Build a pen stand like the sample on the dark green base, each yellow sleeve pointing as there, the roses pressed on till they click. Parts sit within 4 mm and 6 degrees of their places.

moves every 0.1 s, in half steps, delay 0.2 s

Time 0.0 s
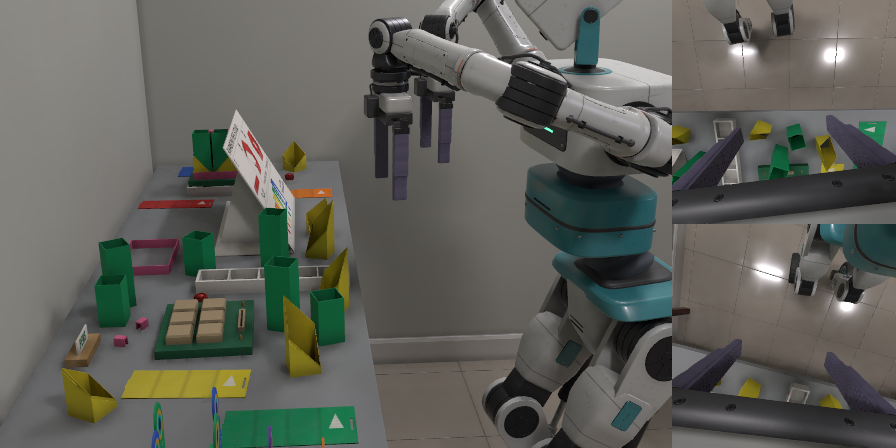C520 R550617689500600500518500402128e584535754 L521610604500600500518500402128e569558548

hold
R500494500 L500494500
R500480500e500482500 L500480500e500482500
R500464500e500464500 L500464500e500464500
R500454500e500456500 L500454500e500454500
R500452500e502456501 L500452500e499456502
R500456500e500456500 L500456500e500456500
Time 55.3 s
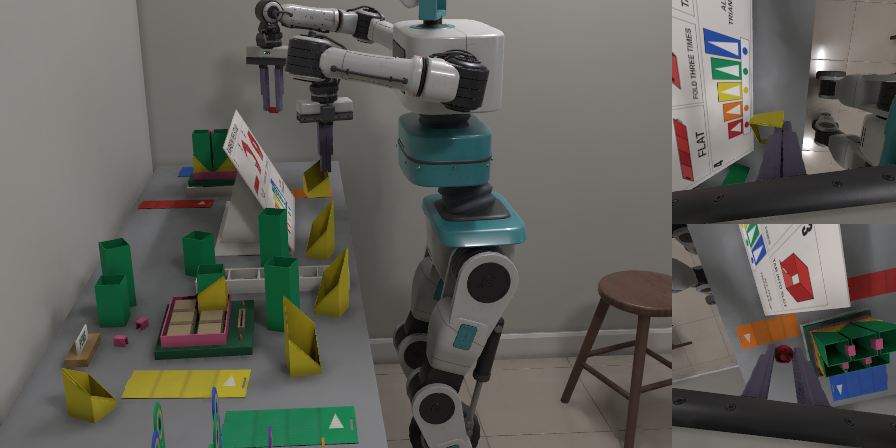C520 R452618816500600500406500535027e520564845 L489634730499600501597501524000e484556653

L486476374
L485490371
L486498369
L486504369498498499500e563510383
L486508369e572514392
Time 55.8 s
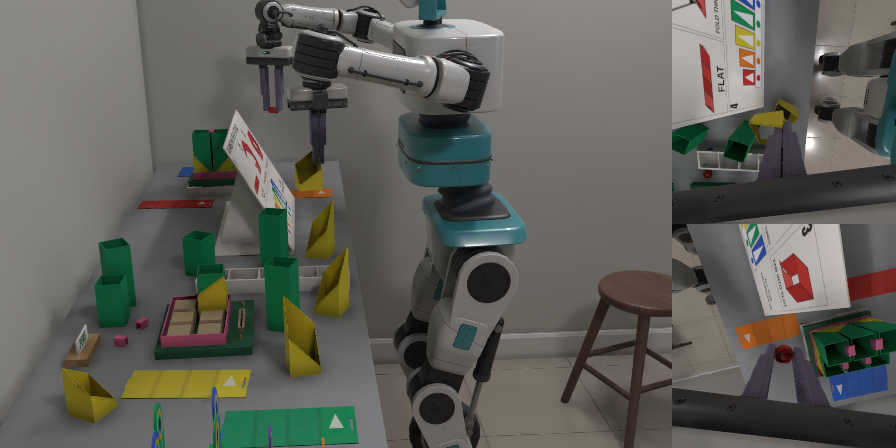C520 R452617816500600500406500535027e520564845 L485625697499600501597501524000e493555619

L487510372e578524399
L487512372e583526410
L485514371e590524420
L486512374e587524436
L487506387e579520450
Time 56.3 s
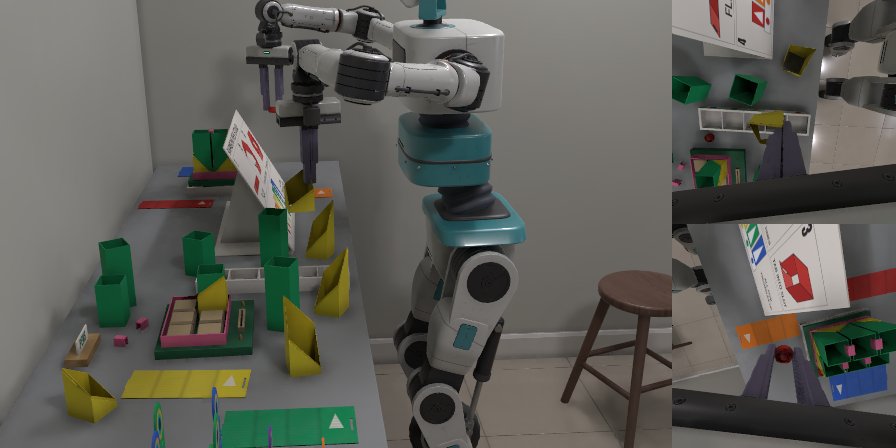C520 R452617816500600500406500535027e520564845 L481627662499600501597500525000e516561592

L490504404
L491500431
L494498454
L497500477
L499500493
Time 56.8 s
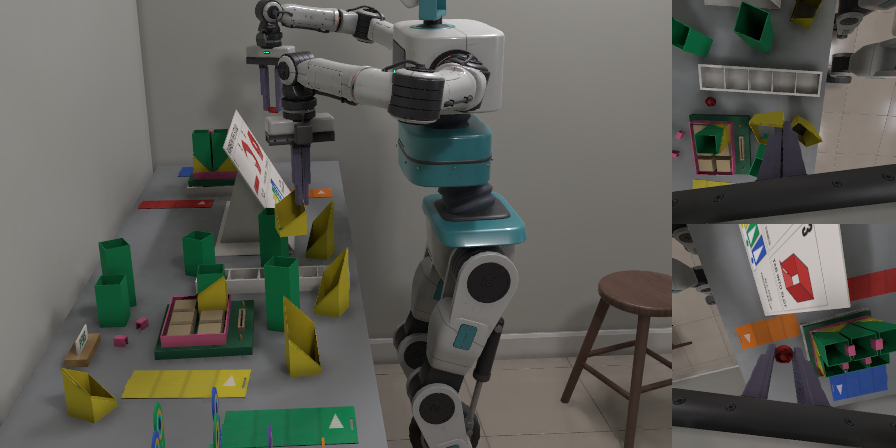C520 R452617816500600500406500535027e520564845 L478628637500600501597500525000e532565583

hold
hold
hold
B499500499
B492500494
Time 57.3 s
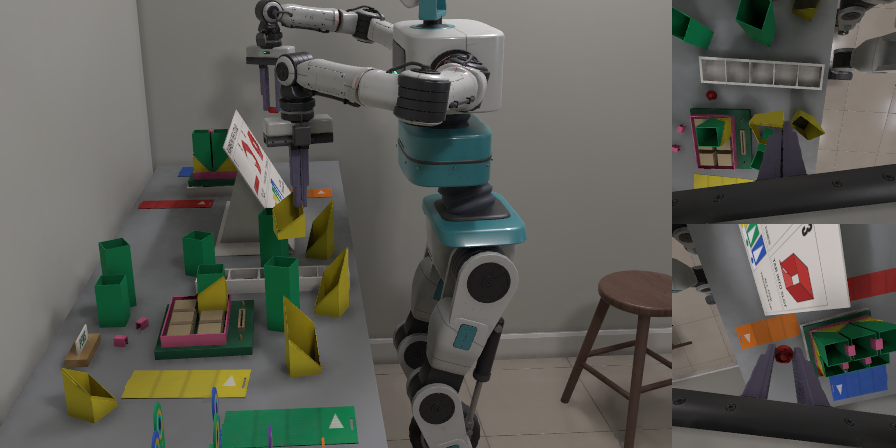C520 R452617816500600500406500535027e520564845 L478628635500600500597500525000e532565583

B479500484
B465501472
R507498503 L505498502 B453502462
B445502455
B441502452
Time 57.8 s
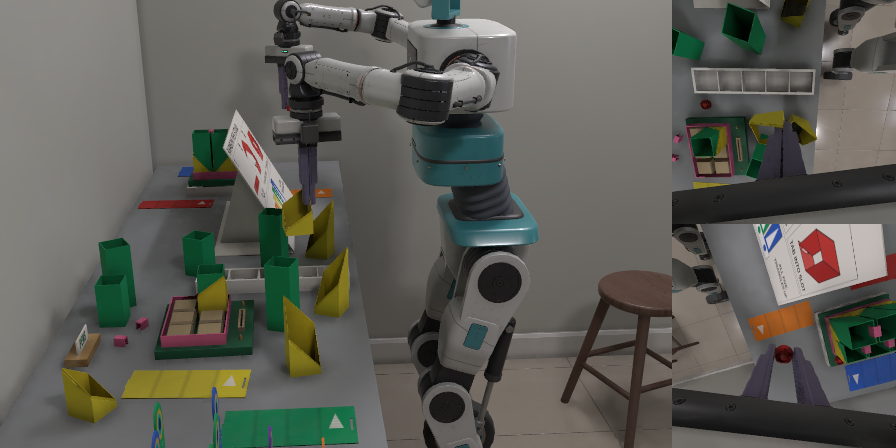C520 R474618825500600500409500542027e544564849 L486628643500600500599500517000e536565586

R502498501 L500498500 B441502452
B445503456
B453502462
R496500498501500498500 L498502499 B465501471
B479501482
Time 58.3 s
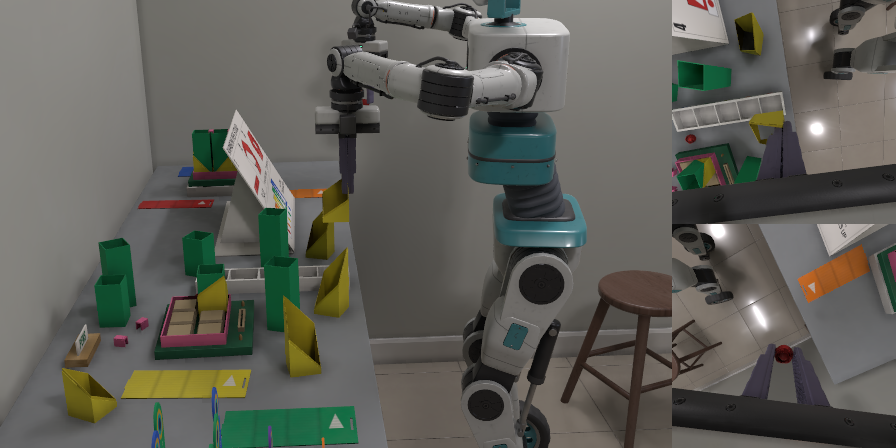C520 R525617839499600500418500557027e598564851 L505628657499600500600501500000e544565593

R494504499 L496502498 B492500493
B500500503
B502500511
B501500517
B499500523
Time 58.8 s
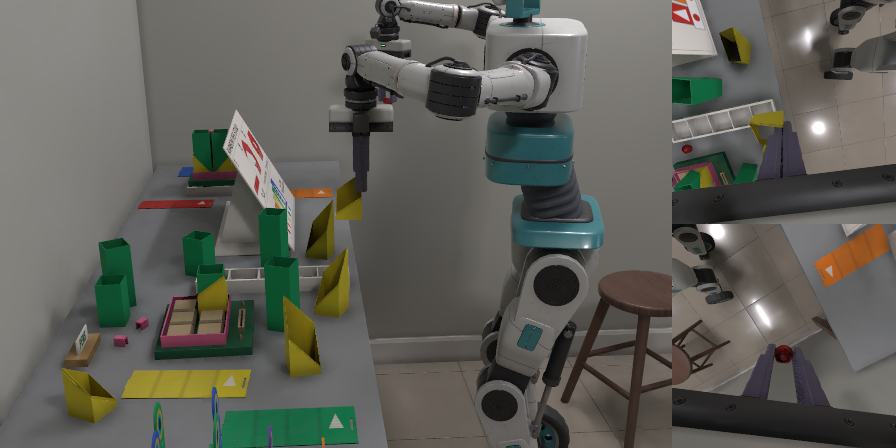C520 R532618840500600500419500558027e605564849 L509628658500600500600500498000e548565593

R501500498 B499500530
R499500497 B499500536
L501502498 B500500542
B500500548
B500500553
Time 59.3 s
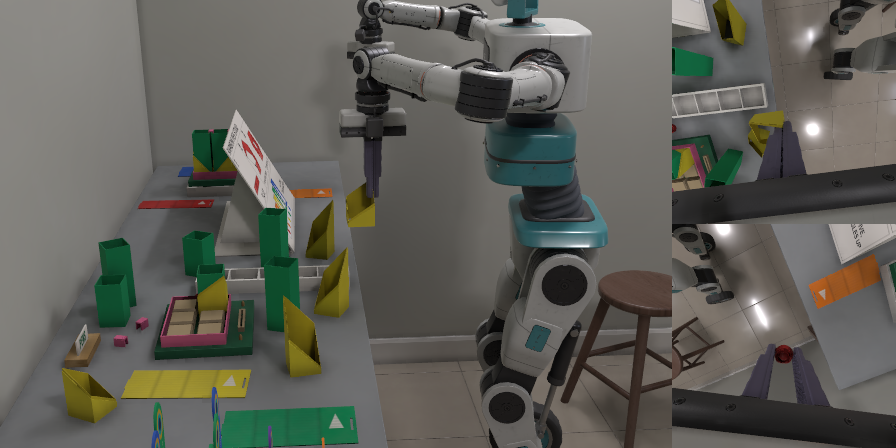C520 R517618828500600500412500548027e588564847 L517628645499600500599500510000e563565585

R498500499 B500500558
L500500500500498500500 B500500563
B500500567
B500500571
B500500575
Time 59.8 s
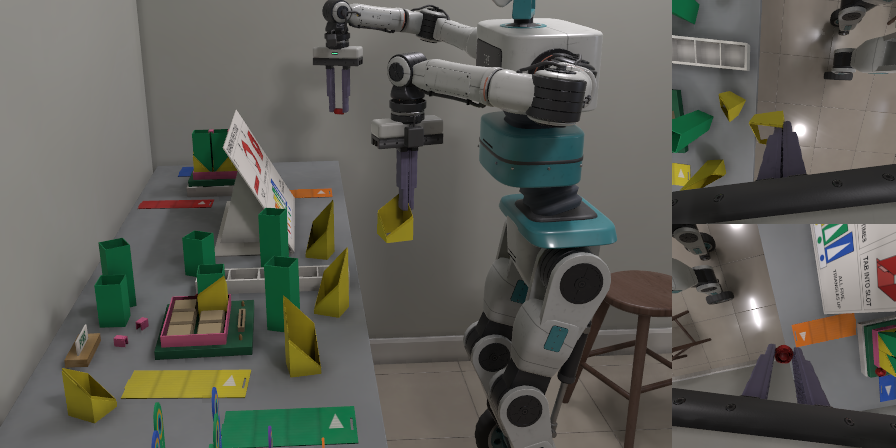C520 R495618805500600500404500529027e565564839 L532628626499600500595501531000e586565578

L503500499 B500500578
R501498498499498502500 B500500579
B500500581
B500500583
B500500584
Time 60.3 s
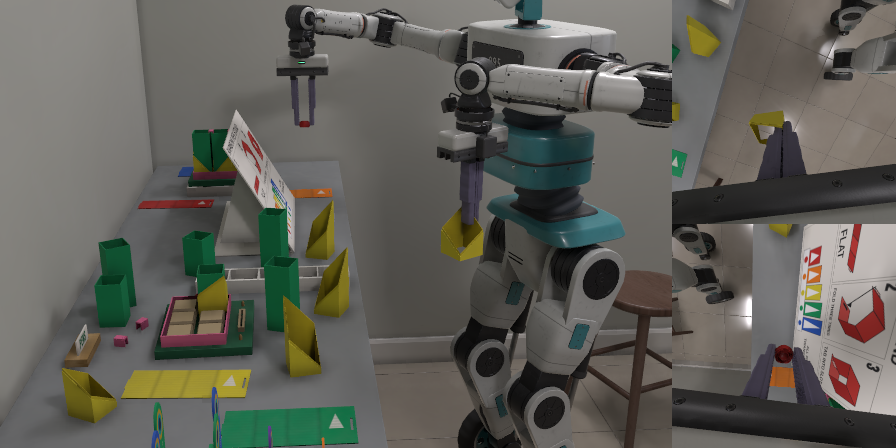C520 R474618766500600500400500500027e531564819 L561628605499600500582501557000e626565574

B500500584
B500500584
B500500583
B500500582
L500500500501500498500 B500500580
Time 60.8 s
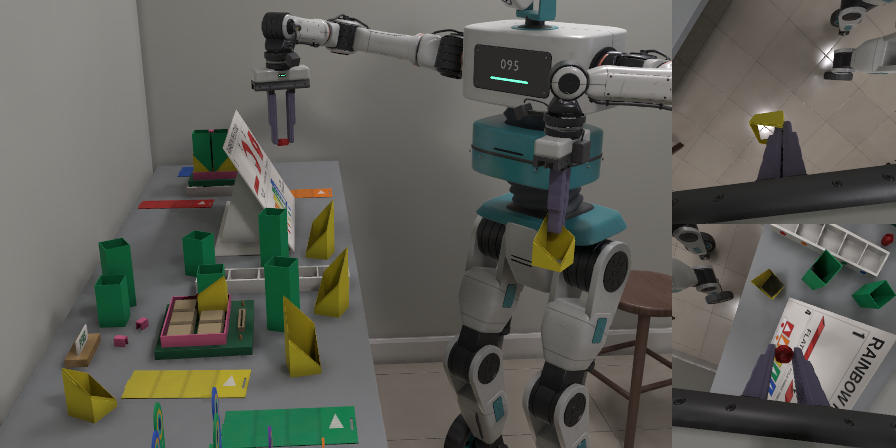C520 R464617712500600500406500465027e497564779 L602628592499600500557501582000e677565587

B500500577
B500500574
B500500571
B500500568
B500500563
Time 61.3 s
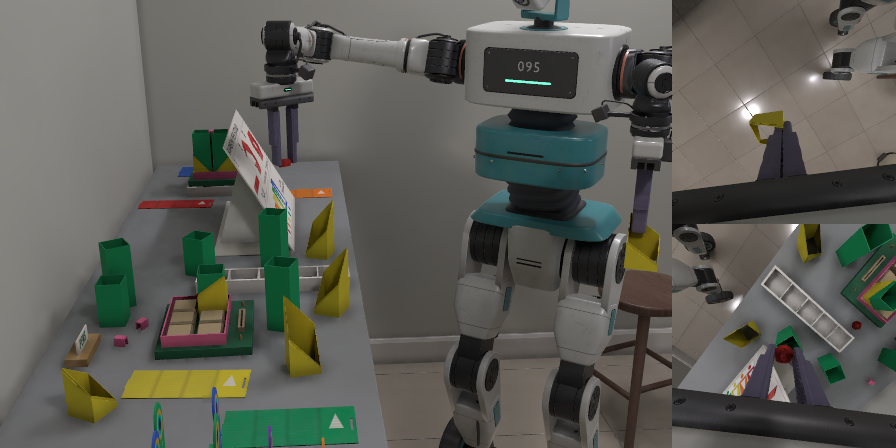C520 R469617672500600500419500442027e484564748 L634628592500600500534500594000e704565604

L498500499 B500500559
R497500501 B500500554
B500500548
B500500542
B500500536
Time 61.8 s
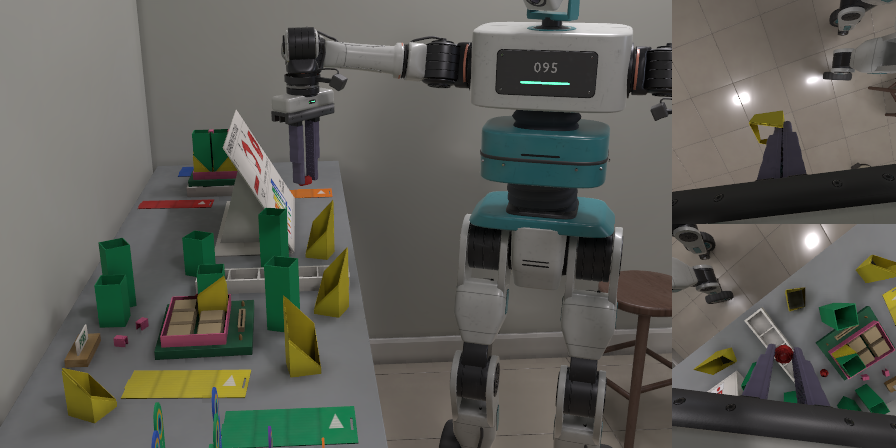C520 R483617637500600500436500424027e480564711 L662628599500600500510500600000e730565632

R499500502 B500500530
R499500502500502500500 L498498499 B500500524
B500500518
R499500502 L498500499 B500500511
hold
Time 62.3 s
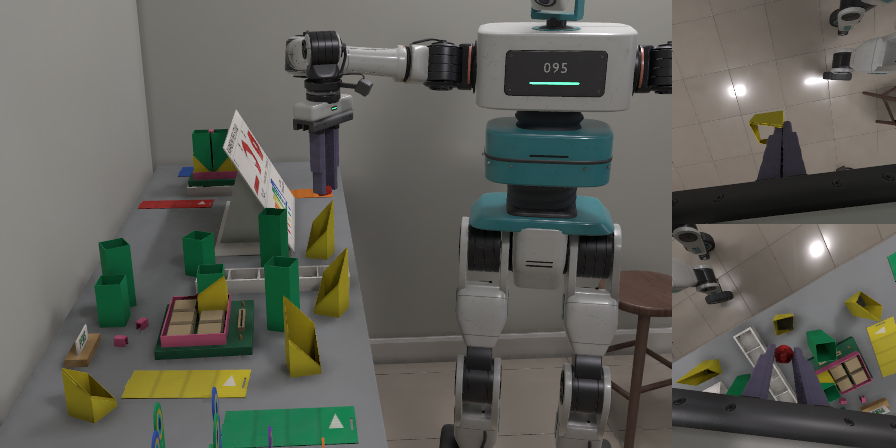C520 R492617623500600500443500418027e480564696 L674628605500600500499500600000e738565644

L500500500500502500500 B505500496
B513500488
L499502497500500500500 B523500481
B533500474
R498502499 L498500499 B542499467
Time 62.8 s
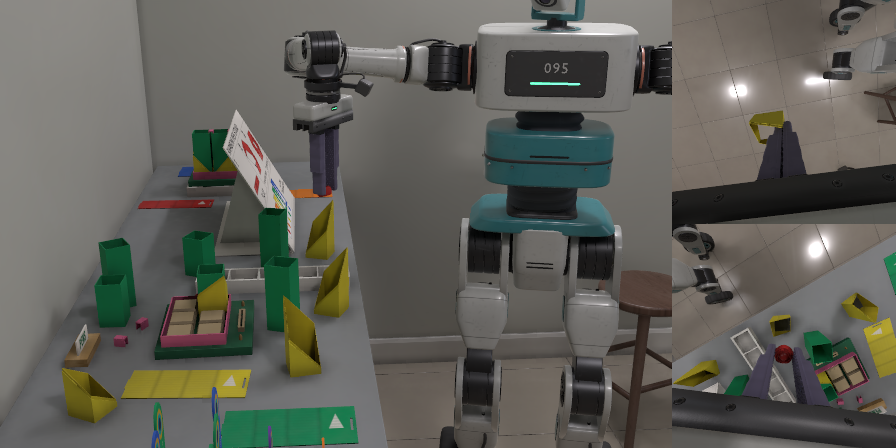C520 R490617622500600500442499418027e480564695 L672628600500600500501500600000e737565641

L496500498 B549498460
B555497455
B560497450
B564497447
B567497445
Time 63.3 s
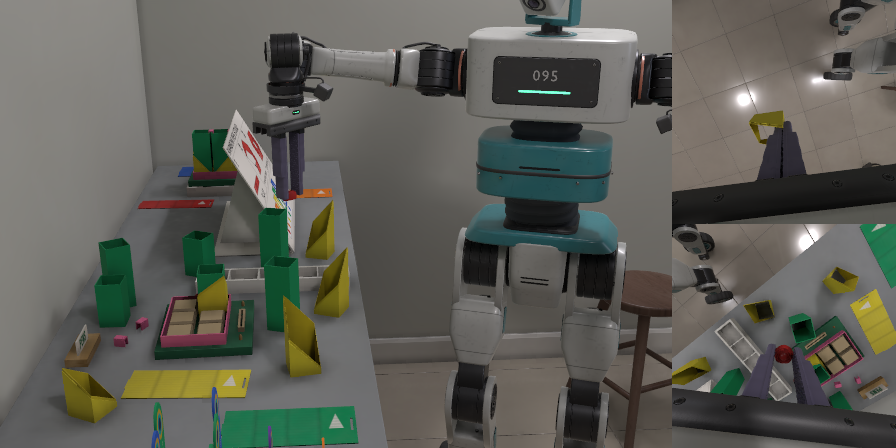C520 R469617616500600500429500429027e471564690 L645628565500600500518500598000e715565592

B568497444
R499502502 B568496444
B566496445
B563497447
B559497451
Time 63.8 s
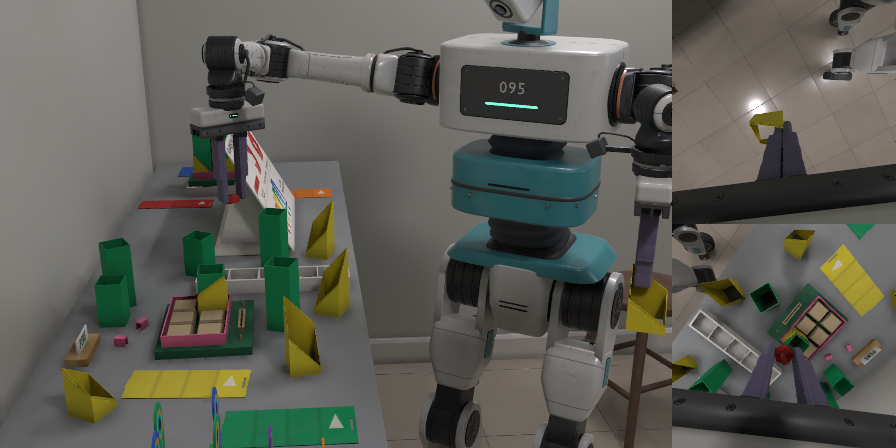C520 R442618614500600500416500446027e459564686 L603628527500600500538500593000e677565538

B555498456
B548498461
R500500500 B540499466
B532499473
R502498501 B523500481
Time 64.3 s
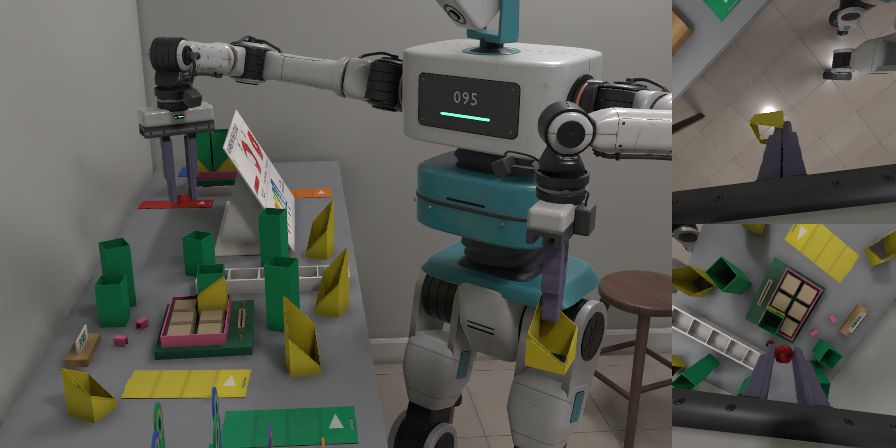C520 R421618617500600500408500460027e450564685 L565628504500600500552500585000e640565504

B513500489
R503498499 L504500500
hold
hold
hold
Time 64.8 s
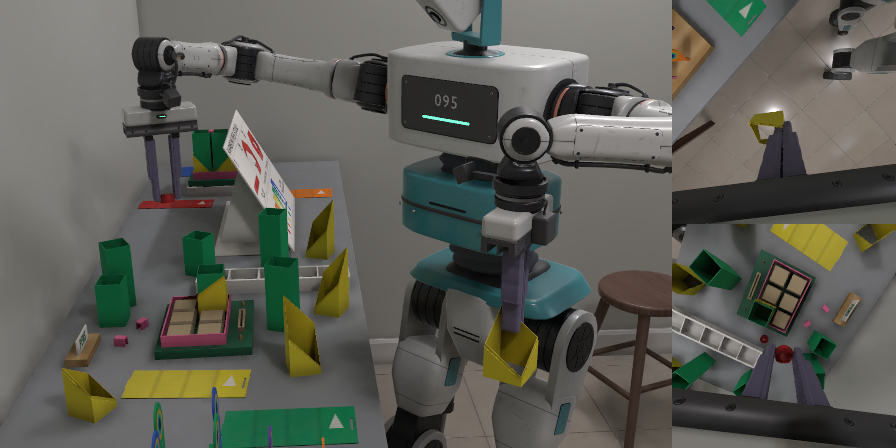C520 R416618618500600500407500464027e448564685 L556628500500600500556500583000e631565496

hold
hold
hold
R508510492502492501500
R518524484504482502500
R531540474505470502500
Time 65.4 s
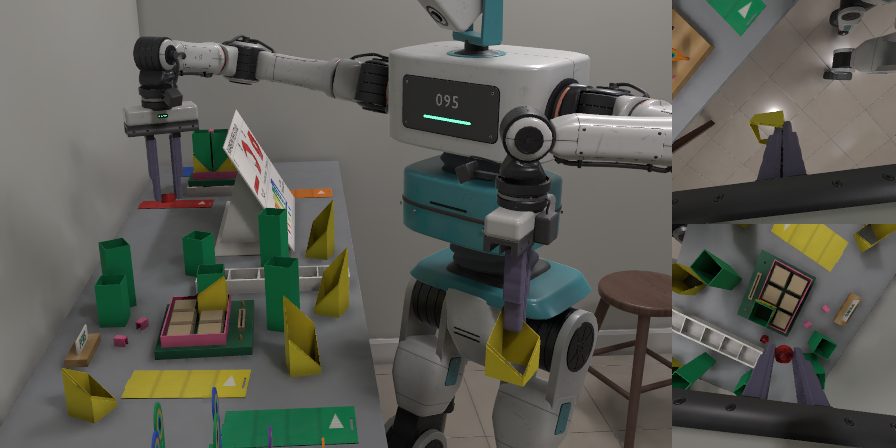C520 R417618618500600500407500463027e448564684 L557628500500600500556500583000e632565497

R540552465507460505500
R551566455508446506500
R559574445509438509500
R563578441509434510500
R564580439507432510500e484512443
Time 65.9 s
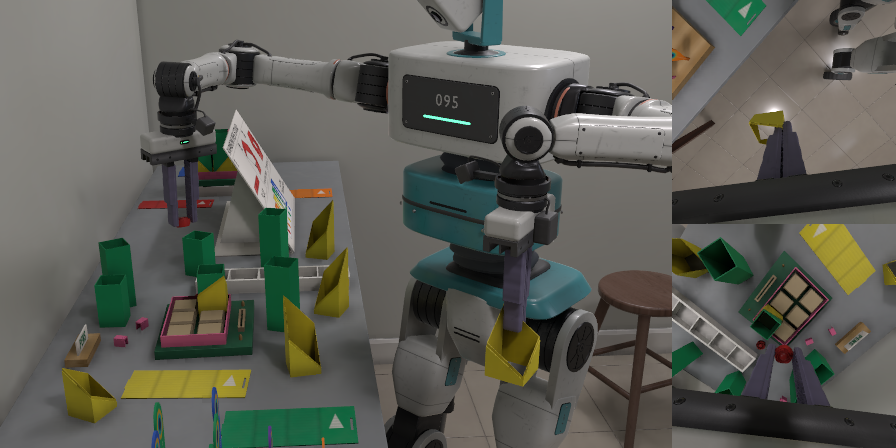C520 R427632608494600506428500431027e445567676 L557628500500600500556500583000e632565496

R564580439506434511500e485514434
R563578441503436512500e490518430
R557572444502440510500
R548564451500448509500
R535552465499464506500
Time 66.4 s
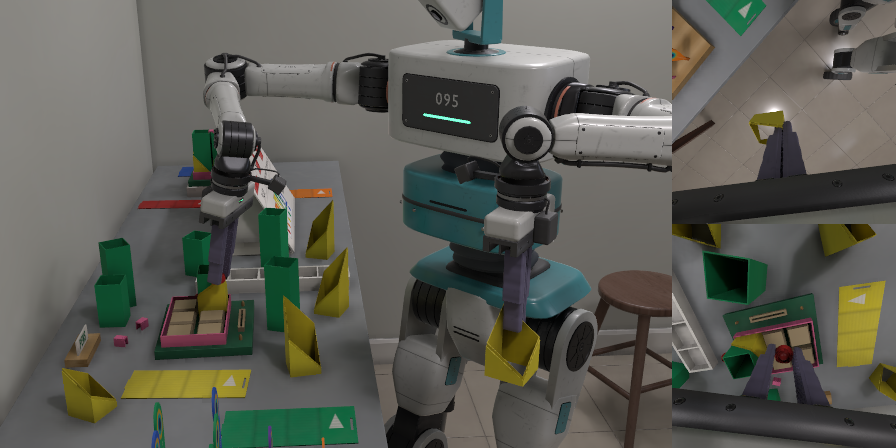C520 R445654592479598504482501402027e441571658 L557629500500600500556500583000e632566497

R523544477498476504500
R510536487
R502532496
R500518500
R499506502
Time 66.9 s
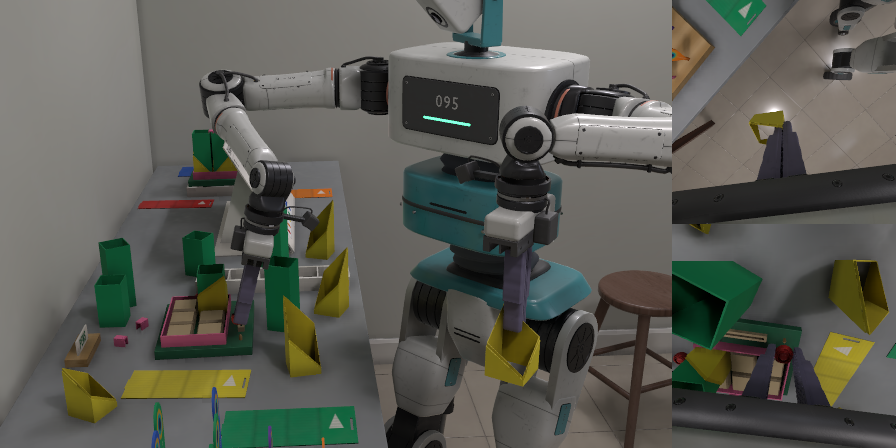C520 R452666585474597498507500400027e441577651 L557628500500600500556500583000e631565497

hold
hold
R500500500
R499504502500498500500
R499508502
R497512501
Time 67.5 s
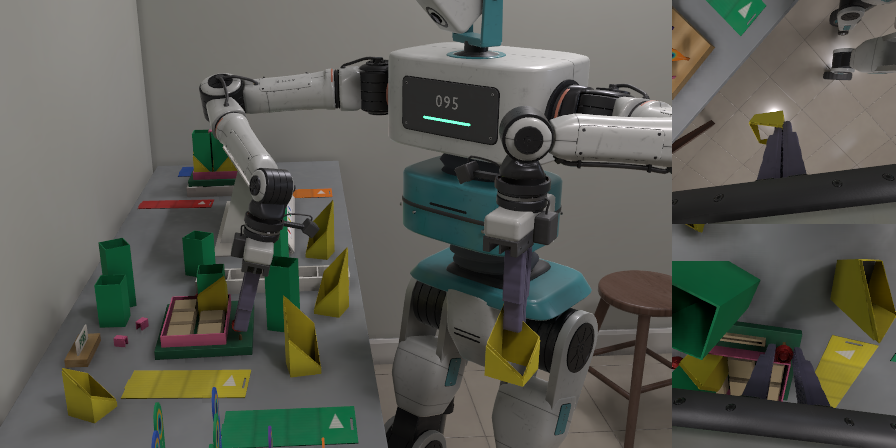C520 R451668585474597498507500400027e441577651 L557628500500600500556500583000e632565496

R498512499
R500512500
R502510501
R500510500
R500512500
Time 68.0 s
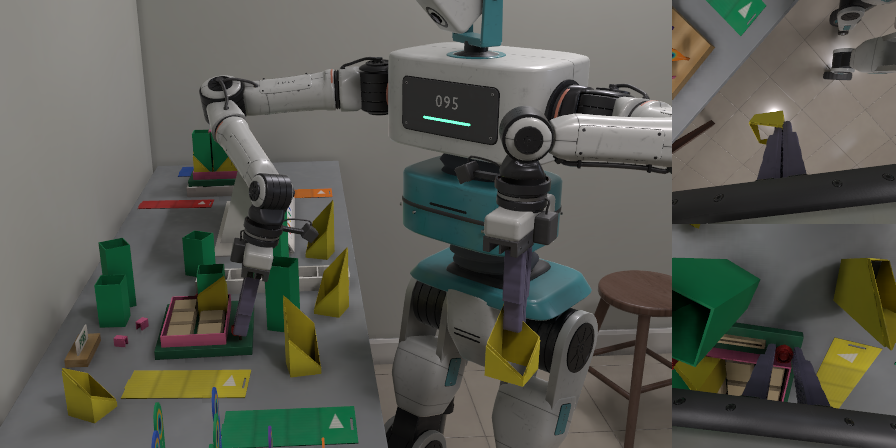C520 R451671585474597498508500400027e441579651 L557628500500600500556500583000e632565497

R497512501
R498510499
R497510501
R497510501
R497512501
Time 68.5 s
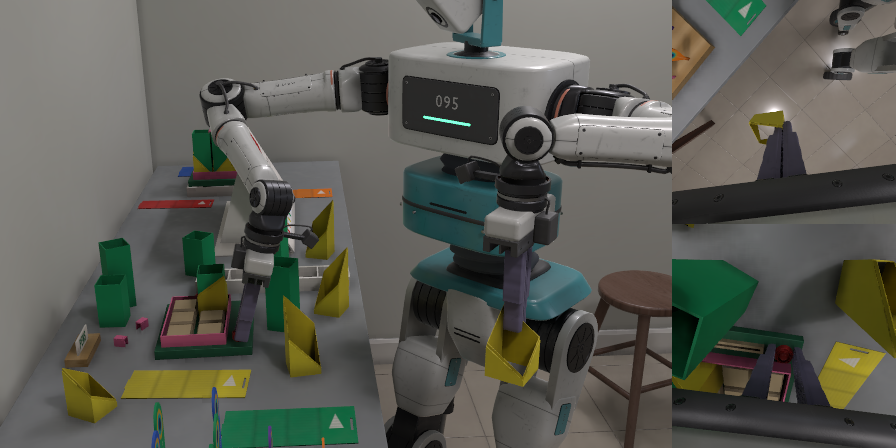C520 R451673585474597498508500400027e441580650 L557628500500600500556500583000e632565497

R499512502500500500500
hold
R497510501
R498502499500500500500
hold
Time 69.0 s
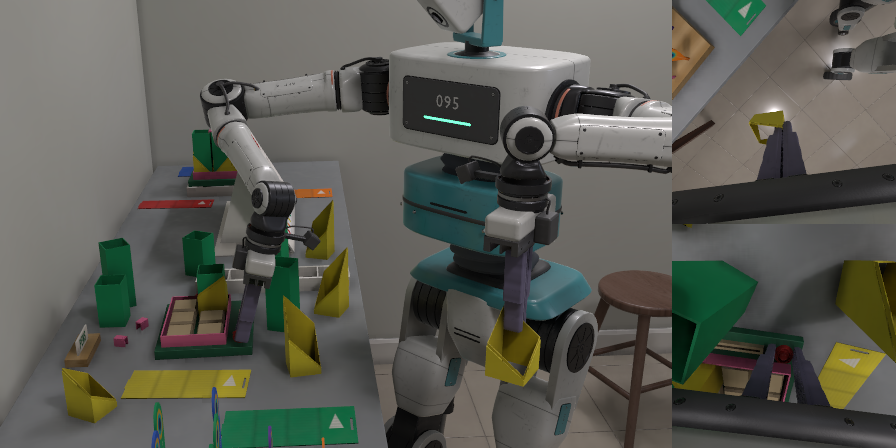C520 R451674585474596498508500400027e441580650 L557628500500600500556500583000e632565496

hold
hold
R500500500
hold
hold
hold
hold
R500500500500500500510
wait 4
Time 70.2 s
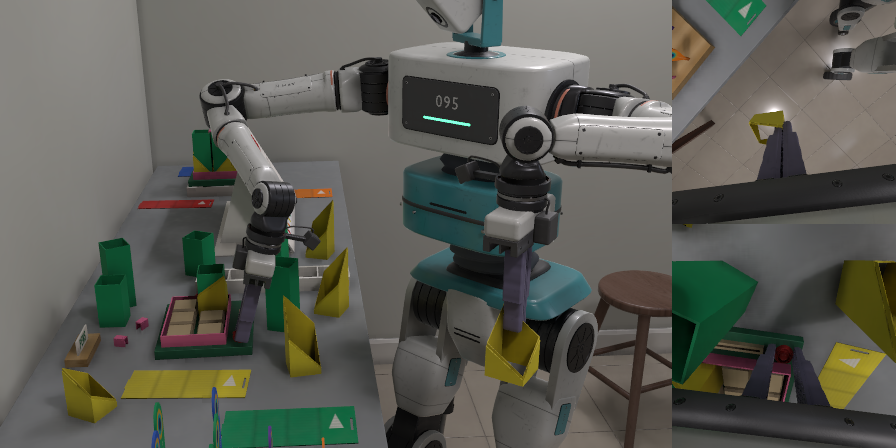C520 R451674585474596498508500400027e441580650 L557628500500600500556500583000e632565497

hold
R500494500
R497484501
R497466501
R497444501
R486428507501512498483
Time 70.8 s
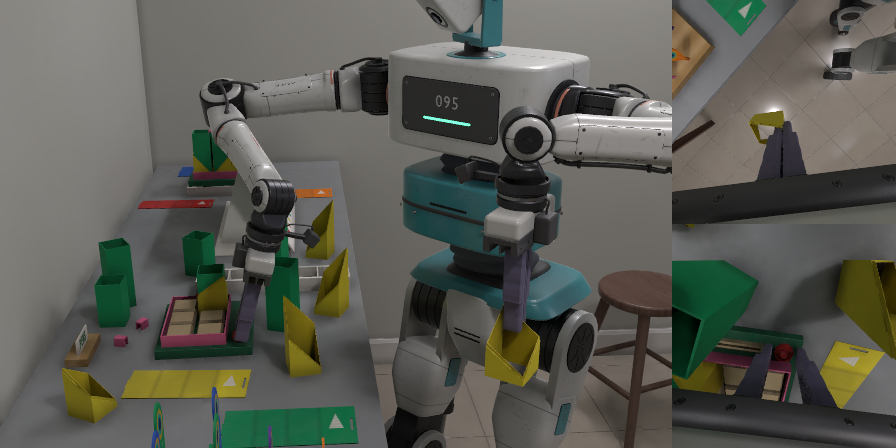C520 R451671585474596498508500400037e441578651 L557628500500600500556500583000e632565496

R463426519501530494500
R438432532500548491500
R418442542498564490500
R406454548496574489500
R404466549496576489500
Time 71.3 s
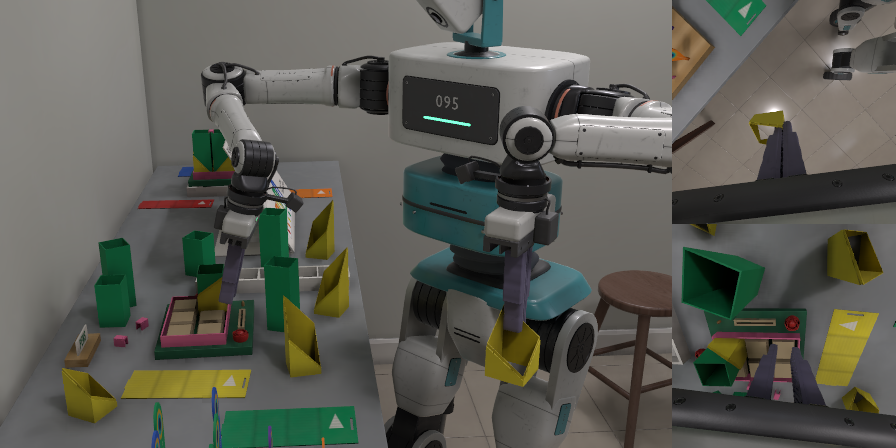C520 R441653590479598504481500402020e441571661 L557628500500600500556500583000e632565497

R403476547494576489500e505492528
R401484546493578490500e505494524
R401494546492578494500e502502514
R402504544491576496500e502506510
R408512540490568498500
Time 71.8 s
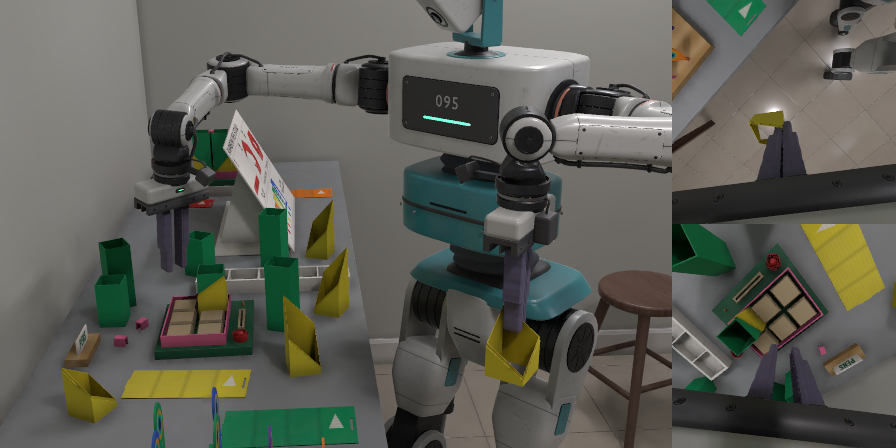C520 R417645602493599508425500434020e442570668 L557628500500600500556500583000e632565497

R421520535492560499500
R439522525493546501500
R456522516495532502500
R474514508497518501500
R490506502499506502500
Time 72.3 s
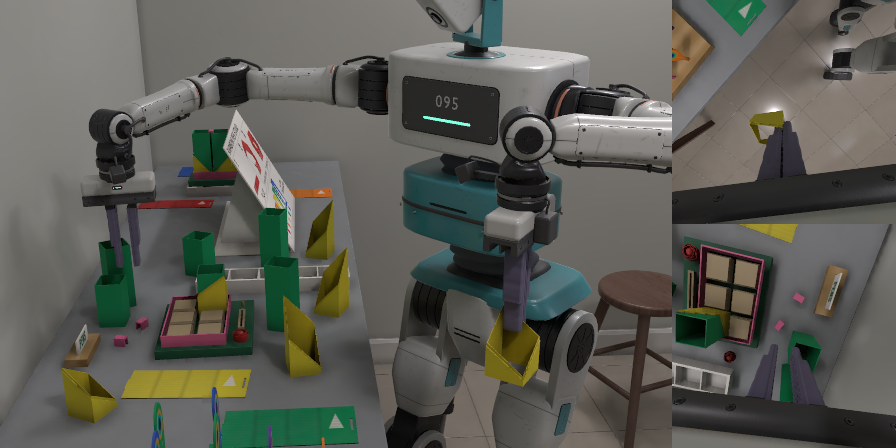C520 R395649612500600502401501489020e442572668 L557628500500600500556500583000e632565497

hold
hold
hold
R500514500 L487500510
R500526500 L471500520500502500500
